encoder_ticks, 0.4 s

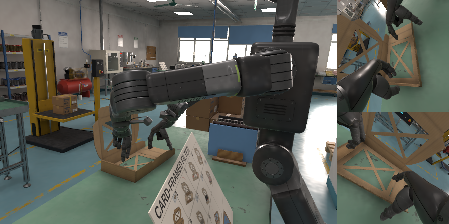R joints 70 33 -98 103 40 -71 89, 452 -96 76, -16 5 -99, 98 -11 -16, 96, tips 15 -12 123, 24 104 125, 6 106 126, -10 40 65, -22 40 59. L joints 80 32 -105 82 89 -39 -18, 516 104 92, 1 15 -99, -42 90 13, 30, tips 15 -24 124, 23 -69 125, 6 -69 125, -10 -40 66, -21 -39 60. Torso joints 388. Base. Camera -7 856 502, 40 -89 -23, -91 -41 4
2841,2423,934,3216,2504,1238,3060,96,15,-12,123,24,104,125,6,106,126,-10,40,65,-22,40,59,2954,2418,856,2977,3061,1602,1841,30,15,-24,124,23,-69,125,6,-69,125,-10,-40,66,-21,-39,60,388,0,0,2048

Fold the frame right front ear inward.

2849,2444,927,3209,2506,1230,3041,96,15,-13,124,24,106,124,6,106,126,-10,40,65,-21,40,59,2975,2417,814,3063,2847,1604,2260,30,15,-24,124,24,-69,125,6,-69,125,-10,-40,66,-21,-39,59,387,0,0,2048
